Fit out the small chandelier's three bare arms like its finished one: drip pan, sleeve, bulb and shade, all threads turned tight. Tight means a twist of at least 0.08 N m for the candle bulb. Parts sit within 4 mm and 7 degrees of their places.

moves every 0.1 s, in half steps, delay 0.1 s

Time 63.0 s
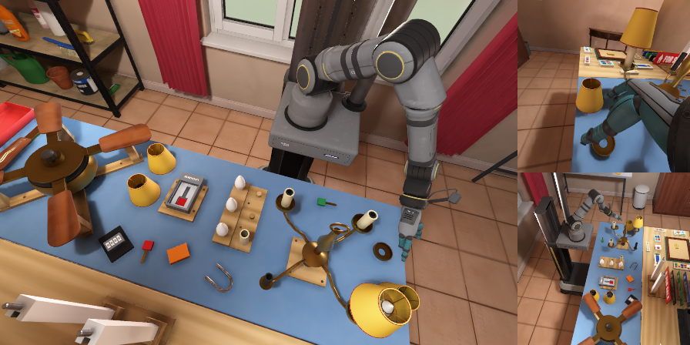C556 R611661299539582457426500433053t512495604i513583605m506537562e572560358

R484550514
R494534503
R500520498
hold
hold
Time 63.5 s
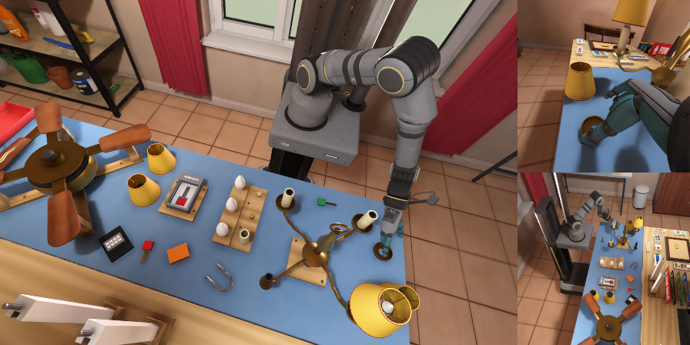C556 R608669302537582457424500435053t512495604i513583605m506537562e574564355

hold
hold
R498514500
R498528498
R498548498
R498560498
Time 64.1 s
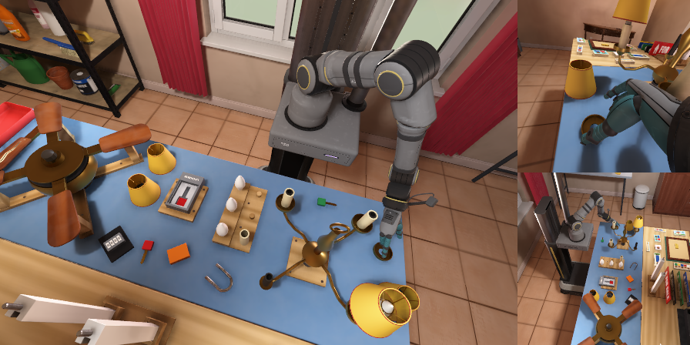C556 R608672301537582457424500435053t512495604i513583605m506537562e575567353

R498564500
R498558500
R498542500
R498526500500502500500
hold
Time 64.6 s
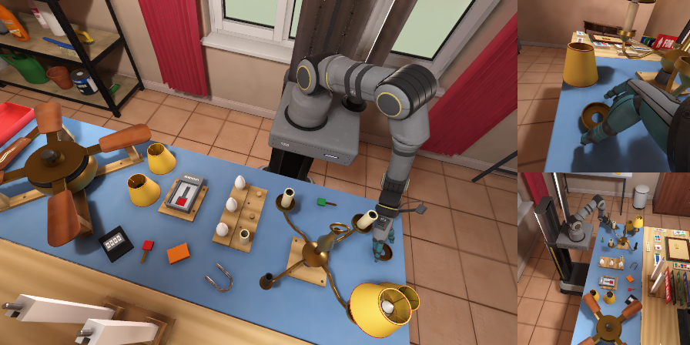C556 R608684301537582457424500435053t512495604i513583605m506537562e578576350

hold
hold
R498500498
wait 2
Rt500506500i500495500
Rt500511500i500489500
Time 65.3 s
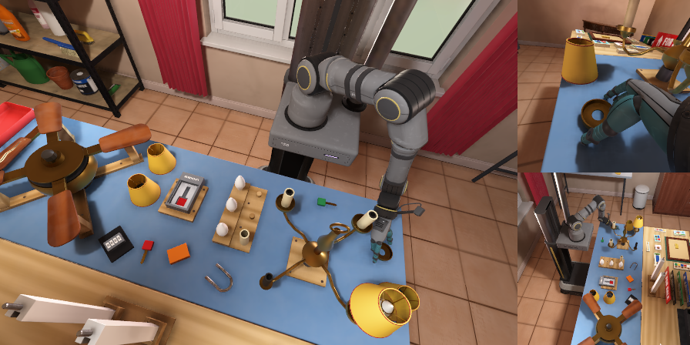C556 R608685301537582457424500436051t512496605i513582606m506537562e578577350

Rt500512500i500489500
Rt500511500i500490500
Rt500503500i500498500
Rt500504500i500496500
Rt501509500i501491500m500500498
Rt500513499i501487499m500500497
R500494500
R498482500t500514499i501486499m500500497
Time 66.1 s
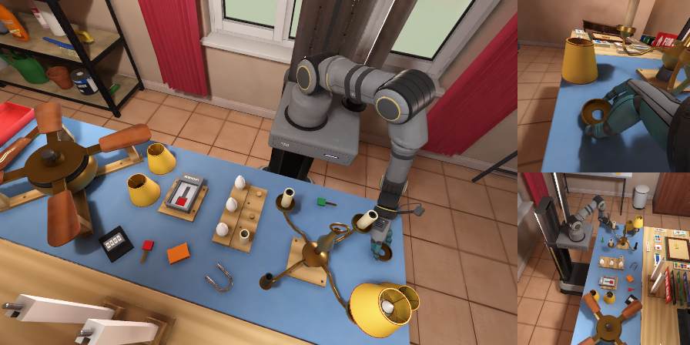C556 R608685301537582457424500436034t513507605i513571606m506537560e578577350

R498464498m500500497
R495444495498502500500t501514499
R490424487498504498500m500500497
R483406476496506499500
R475390465496506497500
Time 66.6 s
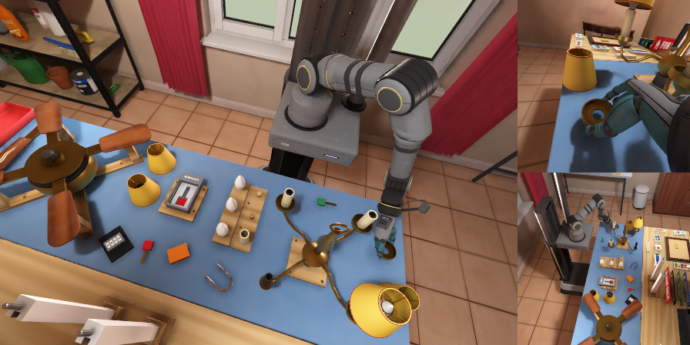C556 R608675300536582456423500436034t513507605i513571606m506537556e575568353

R470378455496508497500m500500498
R465372448496508497500
R463370444496508497500
R462370442496508497500m500501499
R460370441496508497500
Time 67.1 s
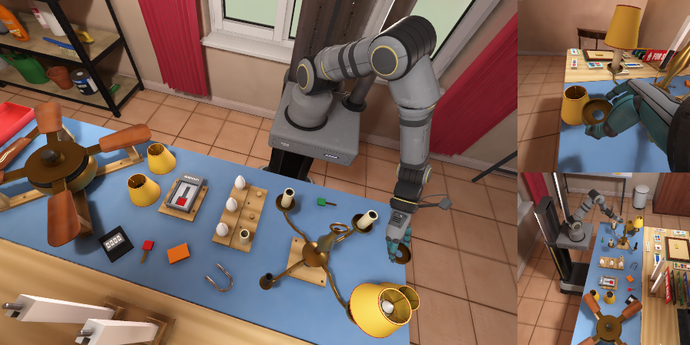C556 R601651290536580451420500441034t513507605i513571606m506537554e565553362

R458372439496508497500
R454372437494508497500
R449376436493510495500
R443378437493510495500
R433384436494510497500
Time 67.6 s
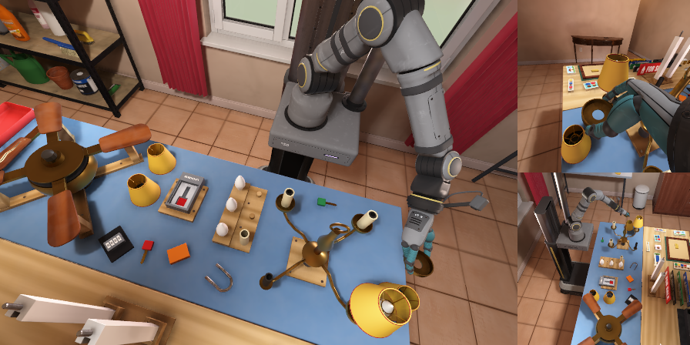C556 R593626278535577446416500446034t513507605i513571606m506538553e558545370

R423390437496508497500
R409406437496508497500
R394422441494508497500
R378446447494508497500
R366472459494508497500
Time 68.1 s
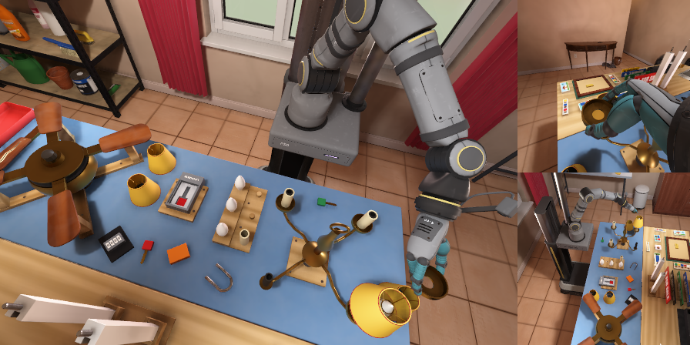C556 R576606265533574442413500451034t513507605i513571606m506538553e552542373

R359496472494510497500
R355516489494510497500
R357532504494510497500
R362544522494508497500
R367554535494508499500
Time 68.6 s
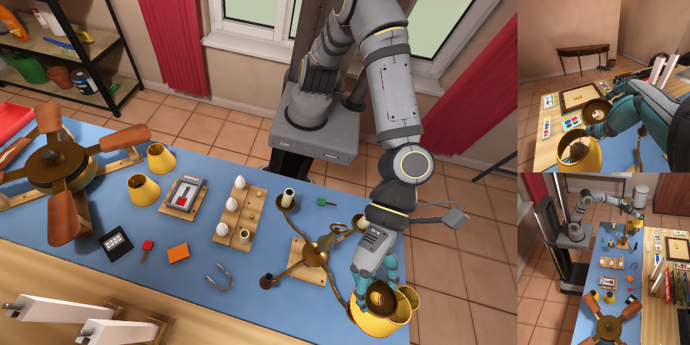C556 R548607262531571436410500456034t513507605i513571606m506538553e546541375

R375562546496510499500
R382572554496510499500
R387580559496510497500
R400584555496508497500
R421584545496506497500
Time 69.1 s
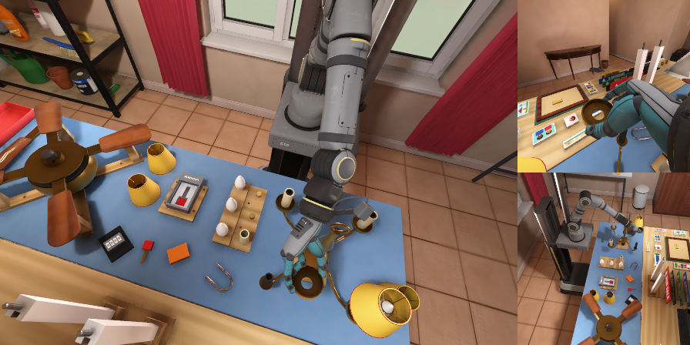C556 R523621271527568432407499462034t513507605i513571606m506538553e539542375

R446578531496504497500
R466566519t502514499
R481550511498502498500
R491532505
R496518502
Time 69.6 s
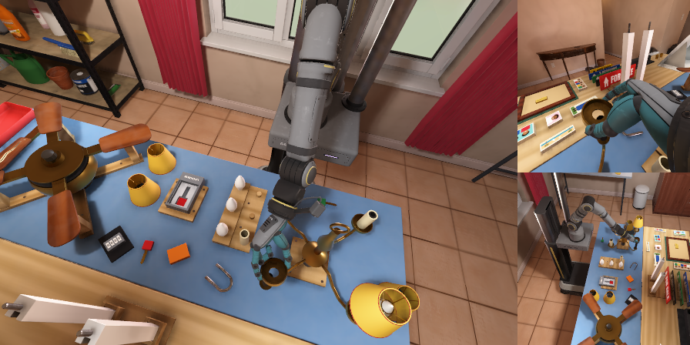C556 R514634277526566430406500465034t513507605i513571606m506538553e532546371

hold
hold
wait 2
R498502498
R496506499498500502500
R494510499
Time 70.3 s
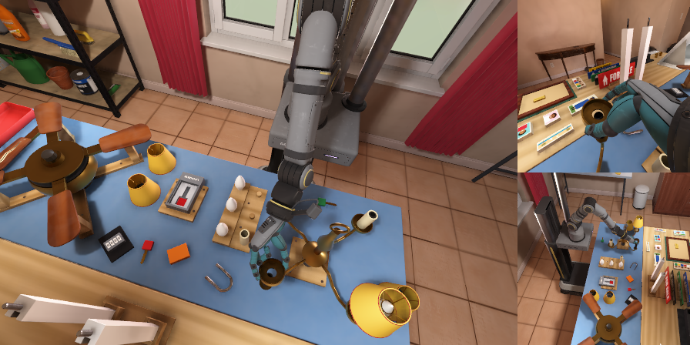C556 R514636277526566430406500465034t513507605i513571606m506538553e531547370

R494512499
R494512497498502500500
R493512495
R495510495
R497510494502500502500
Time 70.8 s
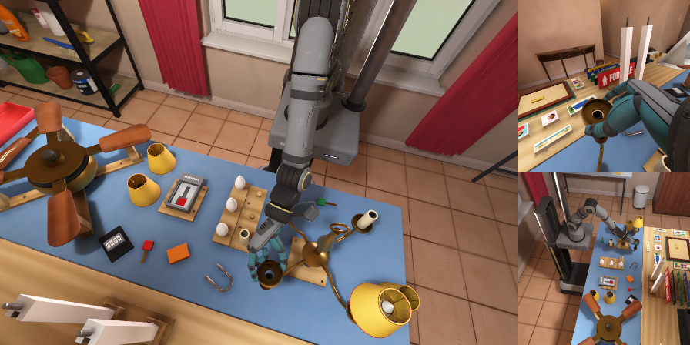C556 R512639276525565429406499466034t513507605i513571606m506538553e530549368

R499506494506500503500
R501506496508500503500
R502504498510500503500
R500504500508500503500
R500502500506500503500
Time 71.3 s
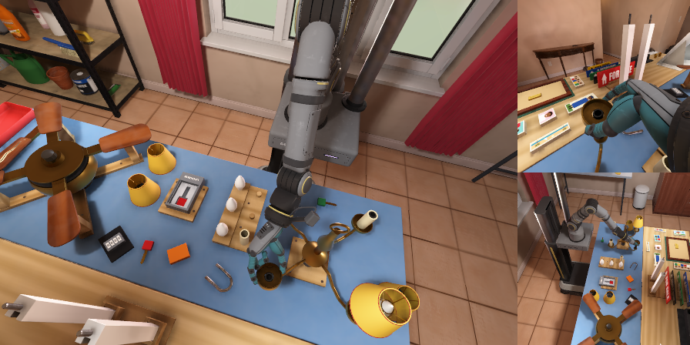C556 R513640275524569432406499466034t513507605i513571606m506538553e531549366

hold
hold
hold
hold
R500506498511500505500
R499512496521500507500
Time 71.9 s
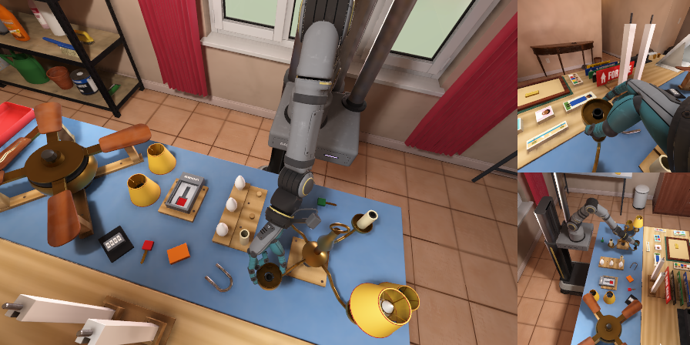C556 R513641275523571433406498466034t513507605i513571606m506538553e532549366

R501522494525500509500
R503530496523500507500
R502540498517500506500
R500548498
R498552500
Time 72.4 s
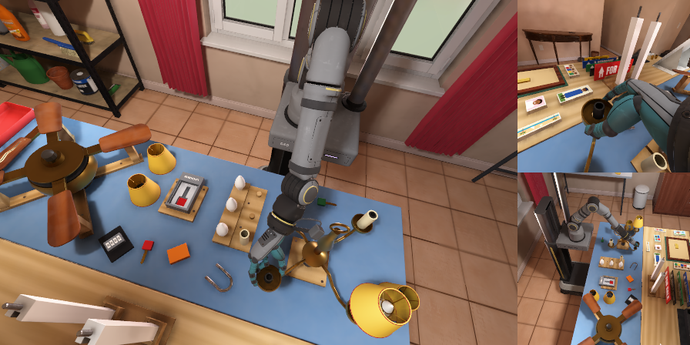C556 R513647275519581444406499465034t514507605i513571606m506538553e536551361

R498550500e479528475
R500544500e479526479
R498534500500500500500
R500524500
R498516500
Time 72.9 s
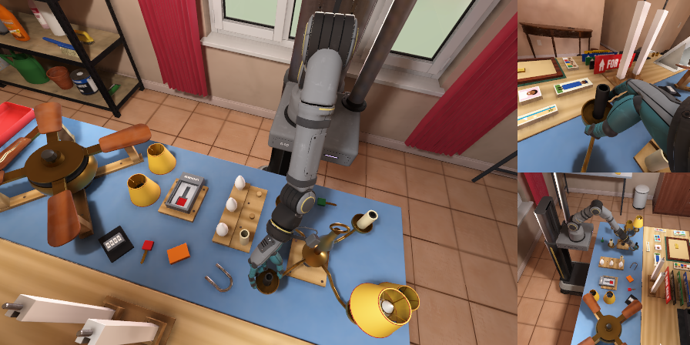C556 R513656275519582445406499466034t514507605i513571606m506538553e533556357

hold
hold
Rt500514499
hold
hold
